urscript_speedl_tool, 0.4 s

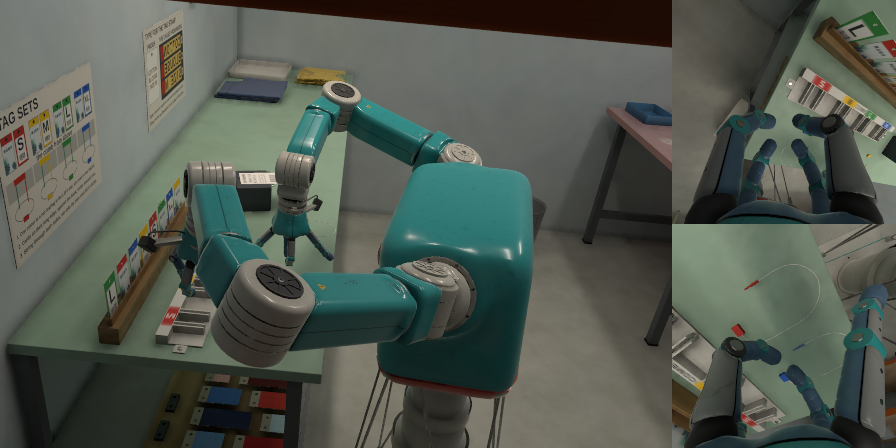R -48 700 1156, -3 100 2, 15 2 -99, 13, tips 0 -13 111, 92 0 112, 0 13 111, -93 0 112. L -186 592 886, -15 96 23, -93 -21 29, 30, tips 0 22 123, 21 0 123, 0 -21 123, -21 0 123. Base. Camera 788, 4 46 89, 100 -8 0

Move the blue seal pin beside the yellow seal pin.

speedl(in_tool([-0.013, 0.068, 0.042, -0.02, 0.07, 0.33]), a=5) # right
rq_move(227) # right
set_thumb([0.000, 0.000, 0.000]) # right
set_index([0.000, 0.000, 0.000]) # right
set_middle([0.000, 0.000, 0.000]) # right
set_ring([0.000, 0.000, 0.000]) # right
speedl(in_tool([0.004, 0.001, 0.004, 0.01, 0.01, -0.05]), a=5) # left
rq_move(194) # left
set_thumb([0.000, 0.000, 0.000]) # left
set_index([0.000, 0.000, 0.000]) # left
set_middle([0.000, 0.000, 0.000]) # left
set_ring([0.000, 0.000, 0.000]) # left
set_base([0.000, 0.000, 0.000])
